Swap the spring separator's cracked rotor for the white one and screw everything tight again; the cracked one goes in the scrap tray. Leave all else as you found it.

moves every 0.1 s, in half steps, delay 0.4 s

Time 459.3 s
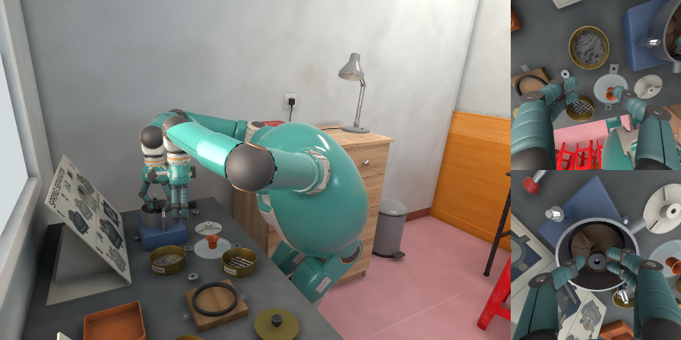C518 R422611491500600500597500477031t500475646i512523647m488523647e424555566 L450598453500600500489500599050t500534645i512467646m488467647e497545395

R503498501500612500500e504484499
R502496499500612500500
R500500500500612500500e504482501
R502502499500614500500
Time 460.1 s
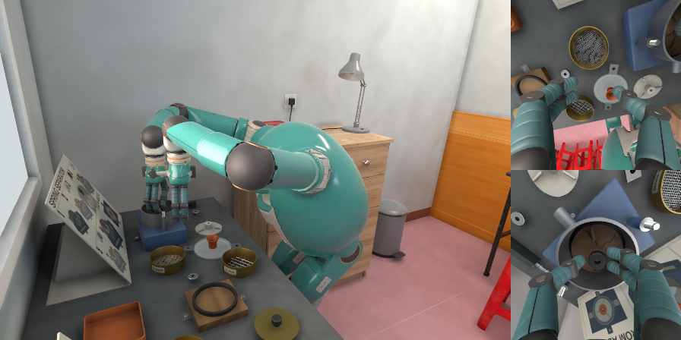C518 R422611491500600500469500405031t500475646i512523647m488523647e425549566 L450598453500600500489500599050t500534645i512467646m488467647e497545395

R501500497500612500500e507480495
R499500498500612500500
R500500500500614500500
R500500500500614500500e507482495
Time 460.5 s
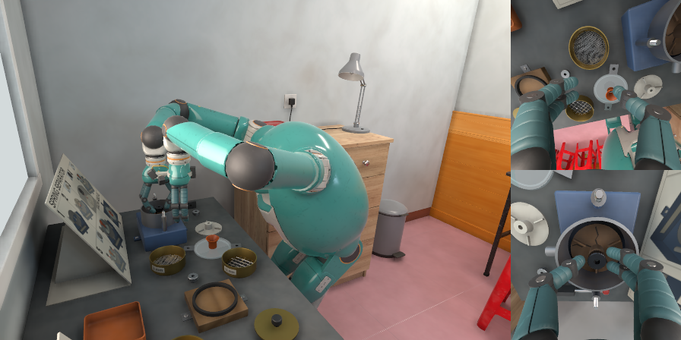C518 R422611491500600500409500459031t500475646i512523647m488523647e426546565 L450598453500600500489500599050t500534645i512467646m488467647e497545395

R500500500500612500500
R497500499500604500500
R498500501500566500500
R500500500500526500500
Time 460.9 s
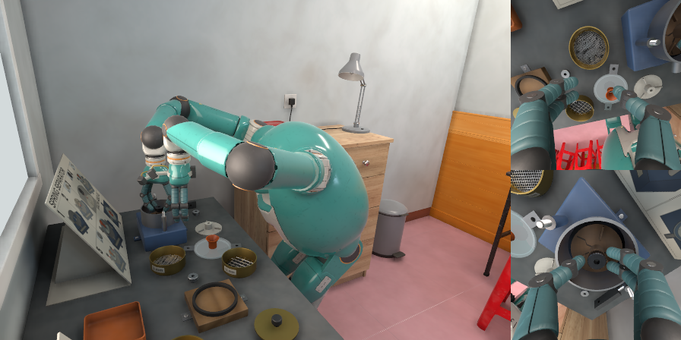C518 R422611491500600500409500540031t500475646i512523647m488523647e427542565 L450598453500600500489500599050t500534645i512467646m488467647e497545395

R500500500
hold
Rt500505500i500495500m500496500
Rt500506500m500495500
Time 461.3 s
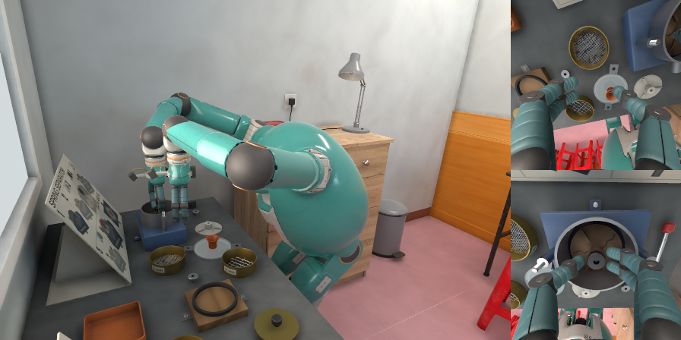C518 R422611491500600500455500589031t500475646i512523647m488523647e428539564 L450598453500600500489500599050t500534645i512467646m488467647e497545395

Rt500506500i500494500m500495500
Rt500502500i500499500m500499500
R500500500500492500500t500508497i500495498m500496498
R500500500500454500500t500514494i500491496m500492497e500500500
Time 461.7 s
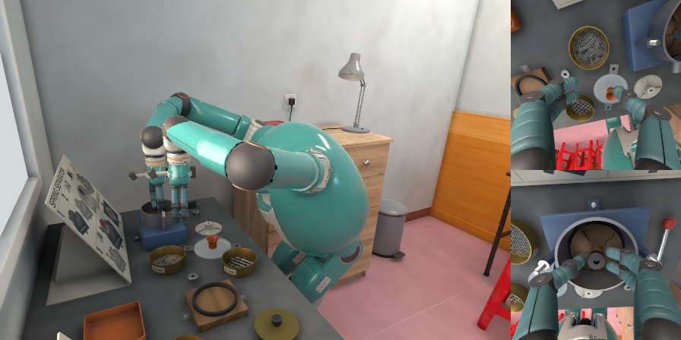C518 R422611491500600500457500591027t500478646i512521647m488522647e428539564 L450598453500600500489500599050t500534645i512467646m488467647e497545395

R501500502500412500500t500515494i500489496m500490497
R501498502500392500500t500513495m500492498
R501498502500388500500t500514494m500491497
R501498502500386500500i500490497e495514504
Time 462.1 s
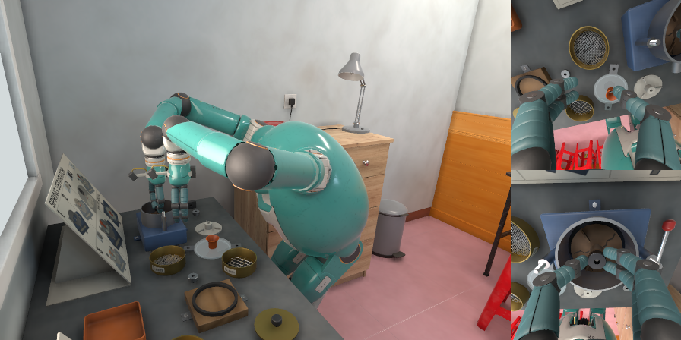C518 R422611490500600500452500588020t500481646i512518647m488518646e428539564 L450598453500600500489500599050t500534645i512467646m488467647e497545395

R499498503500386500500t500514495
R499498503500388500500
R499498503500388500500e496512506
R498498501500386500500t500513495
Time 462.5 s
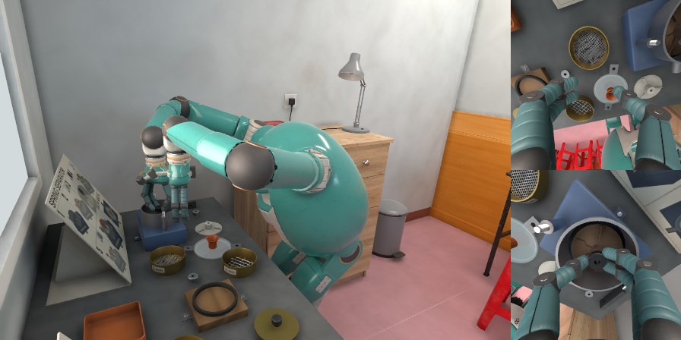C518 R422612491500600500404500528018t500482645i512517646m488517646e427543564 L450598453500600500489500599050t500534645i512467646m488467647e497545395

R498500501500386500500
R498500501500388500500t500515494i500489496m500491497
R498498501500388500500t500513495i500491497m500492498e496514501
R498498501500388500500t500512495m500493498
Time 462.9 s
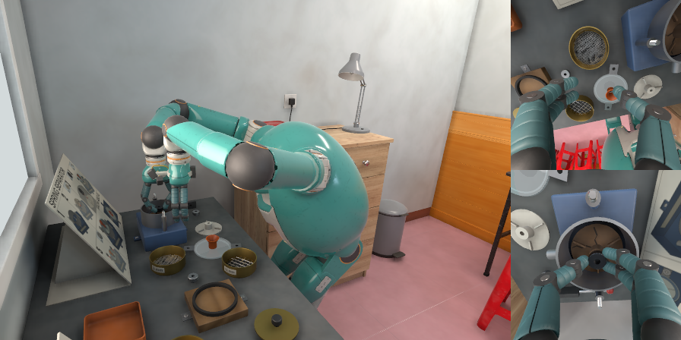C518 R422611491500600500415500448018t500482645i512518646m488517646e426546565 L450598453500600500489500599050t500534645i512467646m488467647e497545395

R497498499500386500500t500511496i500492497e498508501
R497498499500386500500t500510496m500493498
R499498498500388500500t500511496
R499500498500386500500t500510497m500494498e497512499
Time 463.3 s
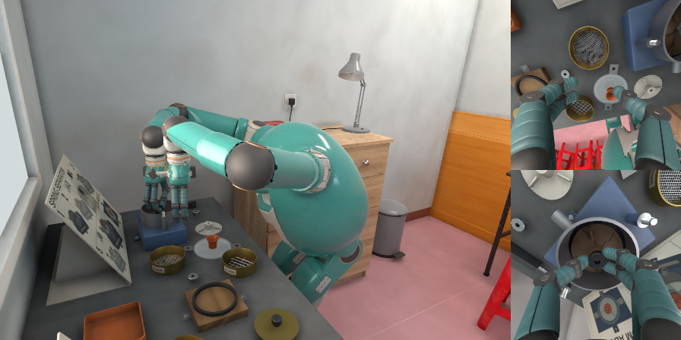C518 R422611491500600500481500402018t500482645i512517646m488517646e425550566 L450598453500600500489500599050t500534645i512467646m488467647e497545395

R499500498500386500500
R499498498500386500500
R499498498500388500500t500510496i500493498e499508496
R501500497500388500500t500509496
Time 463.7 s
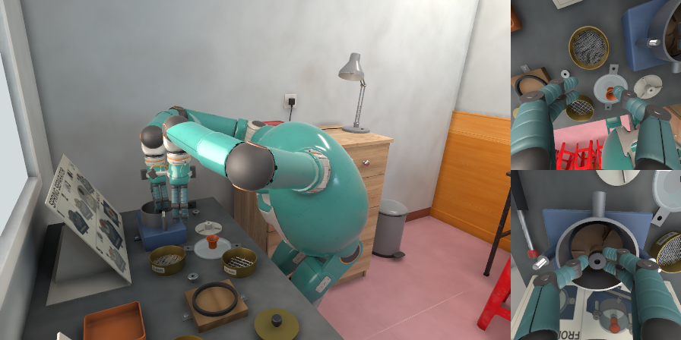C518 R422611491500600500560500420018t500482645i512518646m488517646e424553566 L450598453500600500489500599050t500534645i512467646m488467647e497545395

R501500497500386500500m500495498
R501498497500386500500t500508497i500494498e499508496
R502498499500388500500t500510497i500493498m500494498
R502498499500388500500t500511496i500492497m500493498
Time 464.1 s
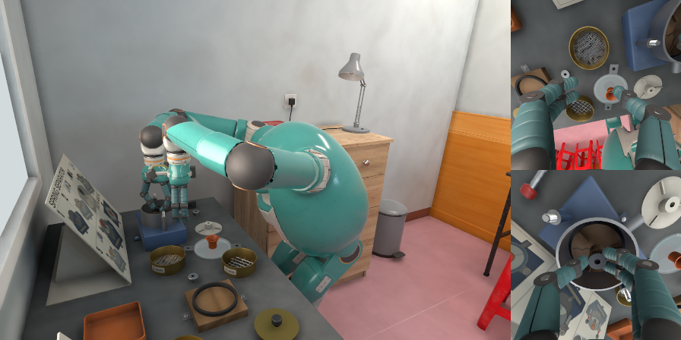C518 R421611491500600500600500490019t500482646i512518646m488518646e423555566 L450598453500600500489500599050t500534645i512467646m488467647e497545395

R502498499500394500500i500491497e499506498
R502500499500432500500
Ri500492498
Rt500510496
